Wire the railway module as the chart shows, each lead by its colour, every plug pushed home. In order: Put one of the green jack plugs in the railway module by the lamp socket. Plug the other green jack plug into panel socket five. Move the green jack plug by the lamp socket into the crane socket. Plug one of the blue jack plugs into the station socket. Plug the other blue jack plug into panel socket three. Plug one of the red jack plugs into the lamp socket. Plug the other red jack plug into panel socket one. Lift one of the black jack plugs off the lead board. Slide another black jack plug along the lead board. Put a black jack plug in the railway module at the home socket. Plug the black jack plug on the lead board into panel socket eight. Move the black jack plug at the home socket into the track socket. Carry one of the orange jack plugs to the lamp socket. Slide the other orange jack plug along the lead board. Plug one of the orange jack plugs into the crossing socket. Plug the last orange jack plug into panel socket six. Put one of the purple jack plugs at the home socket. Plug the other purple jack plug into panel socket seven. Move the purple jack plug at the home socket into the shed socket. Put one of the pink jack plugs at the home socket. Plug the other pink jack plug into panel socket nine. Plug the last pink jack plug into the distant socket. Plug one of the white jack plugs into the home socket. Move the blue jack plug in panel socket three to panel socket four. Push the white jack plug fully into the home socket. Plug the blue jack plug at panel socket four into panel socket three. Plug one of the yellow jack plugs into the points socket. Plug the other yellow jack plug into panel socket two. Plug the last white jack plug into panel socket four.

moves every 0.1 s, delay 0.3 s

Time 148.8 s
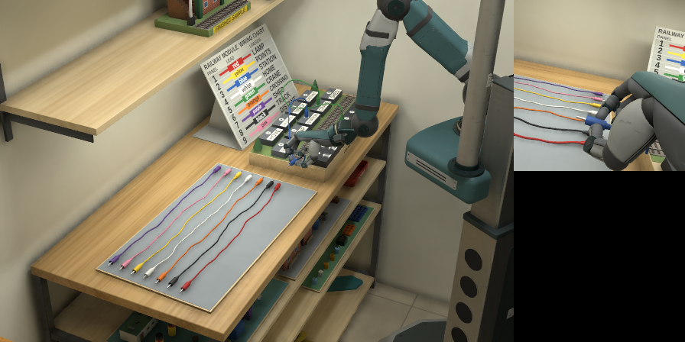C531 R530786742451585480425471559001t518534606i519556608m507544564e595664735

R516474531528490492500m500500499
R518479535528491491500t501507497i501494497
R521486539528492490500i501493497
R523492542528492490500
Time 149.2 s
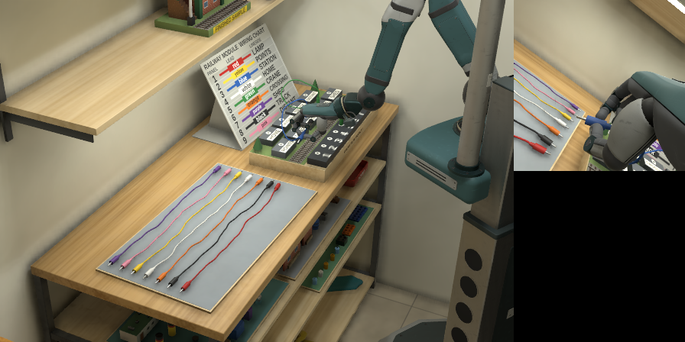C531 R536772755462592509414461532001t518535606i519556608m507545563e612653735

R524497545528493488500
R525502546528493487500
R525506545527493486500
R524511544527493486500
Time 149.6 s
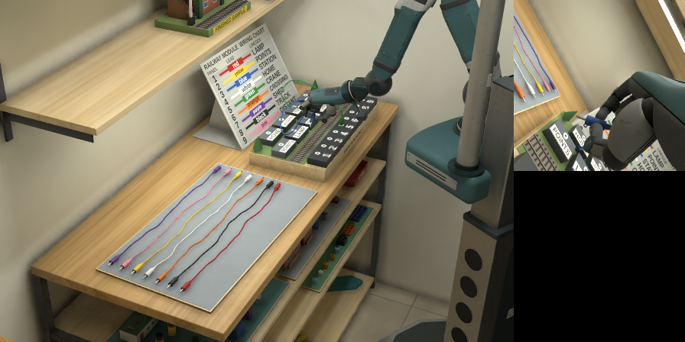C531 R546768772473587541406467507001t518535606i519556608m507545562e619649737

R523519542525493486500
R521527538523494486500
R515530526515496490500
R508530514508498494500
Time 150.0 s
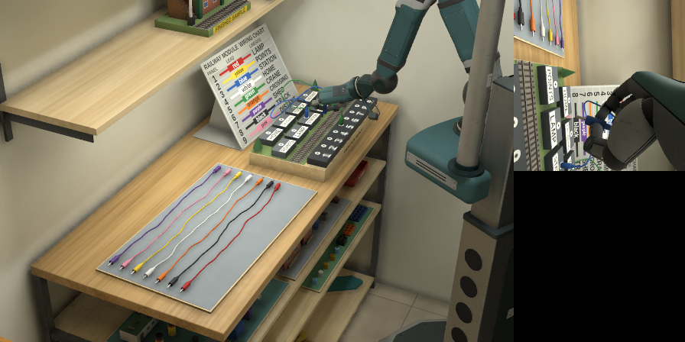C531 R556772790483570569401488488001t518535606i519556608m507545562e617652745

R504529506
R502528502
R501518501
hold
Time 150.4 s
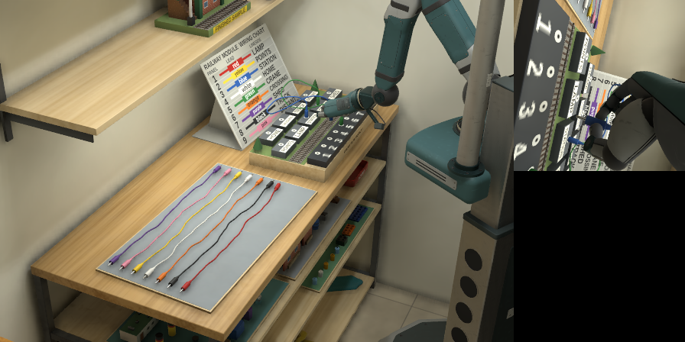C531 R560784798487561578401500483001t518535606i519556608m507545562e607662755

hold
hold
hold
hold
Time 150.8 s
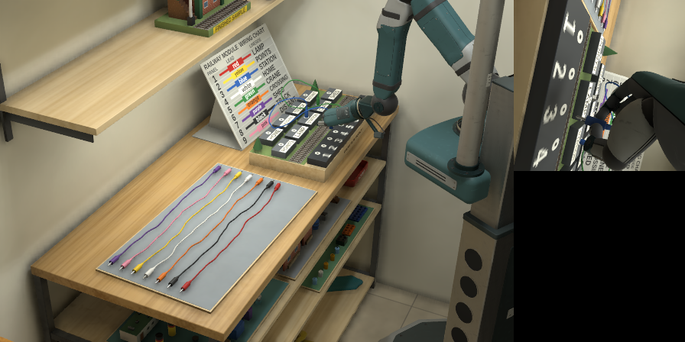C531 R560788798487561578401500483001t518535606i519556608m507545562e604666758

hold
R499505500500501504500
R499510499499503507500
R499512499499502506500
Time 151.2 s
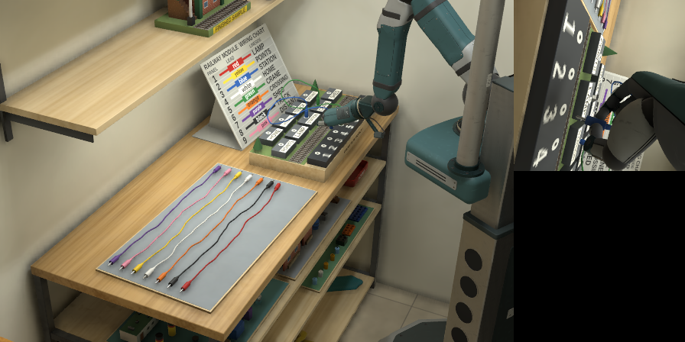C531 R560788798487561578401500483001t518535606i519556608m507545562e604666758

R500509500
R500506500
R500505500
R500504500
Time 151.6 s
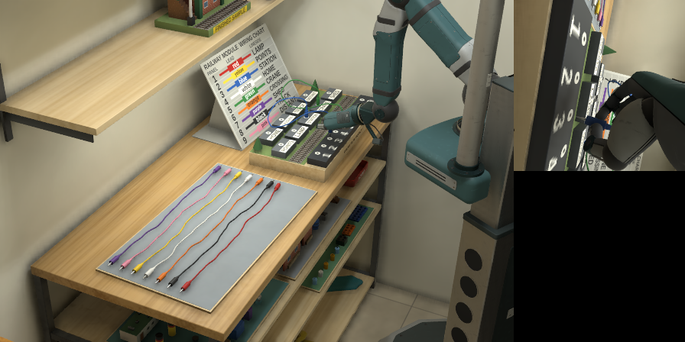C531 R560793798484560578401493486001t518535606i519556608m507545562e600671761

R500504500
hold
hold
hold
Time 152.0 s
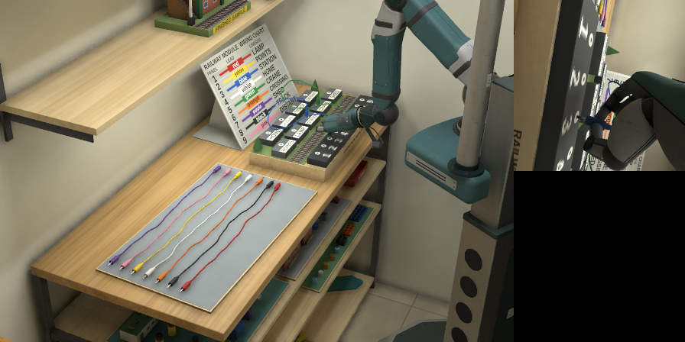C531 R560794798484560578401493486001t518535606i519556608m507545562e598673762

Rt501512494i502489493m500500501
R500500500499500500500t502518489i504483488
R500501499495502500500t503519489i503482487
R501502498490504499500t503520488i501481486
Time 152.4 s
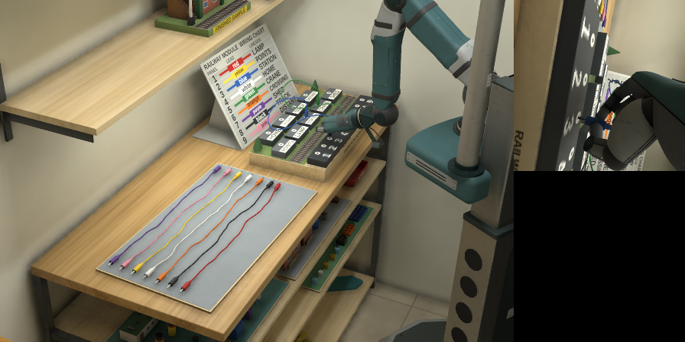C531 R560794798484560578401493486001t518535606i520556608m507545563e598673762

R501502499487505498500
R500503500487506498500m500500499
R501504499492504499500
R501506499
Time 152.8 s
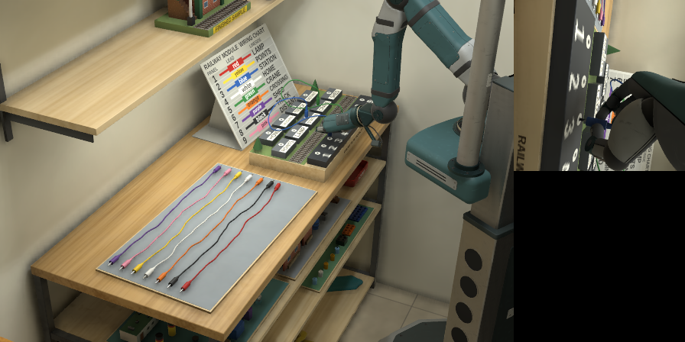C531 R560795798489569571401493491000t517535606i519556608m507545563e601670761

R502507499
R503506499
R502505500499501499500
R501506501
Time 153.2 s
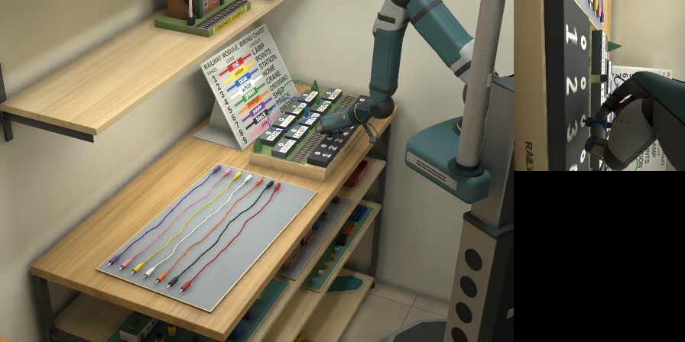C531 R560797797492574567400493496000t517535606i518556608m507545562e601670761

R500506500
R499506499500499500500
R499507499
R500507498
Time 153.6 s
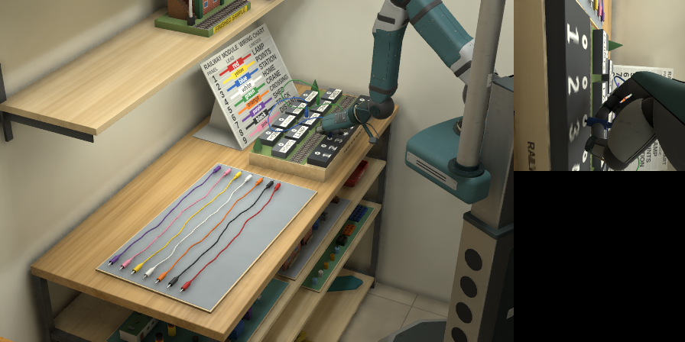C531 R560797798492574567400493496000t517536606i518556608m507545562e601670761

R501507498
R502506499
R503505499500500499500
R503506500
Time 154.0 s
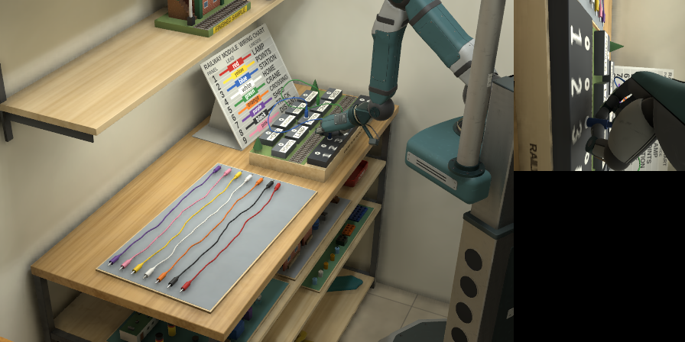C531 R560798797492574567400493496000t516535606i518556608m507545562e600671761

R502506500
R501506500
R500504500t505519490
R500502500
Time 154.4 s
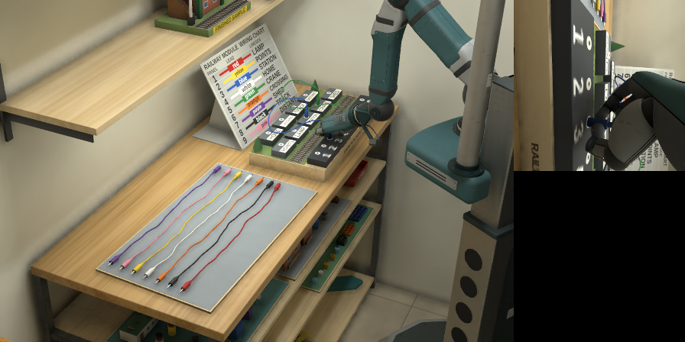C531 R560798797492574567400493496000t516536606i518557608m507545562e600671761

R500501500
hold
hold
hold
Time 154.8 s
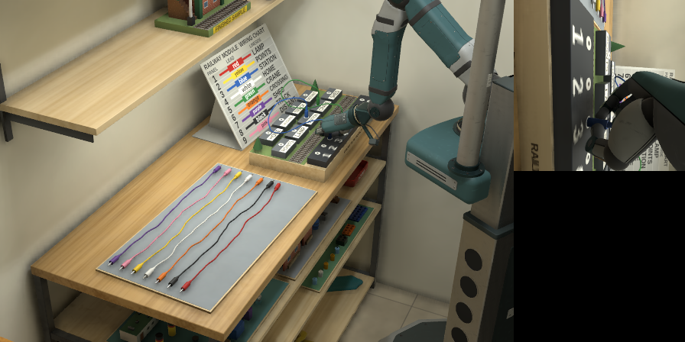C531 R560798797492574567400493496000t516536606i518556608m507545562e600671761

R500501500t503510495i502489493
Rt499500500i500499500
R500500500t500498500i500502500
R500499499t500496500i500504500
R500494496500499500500t500493500i499509499m500499503
R500488491t500492501i499509499m500499507
R501483488500498500500t501498500i499505499m500498507
R501480485500497500500i500501500m500500506
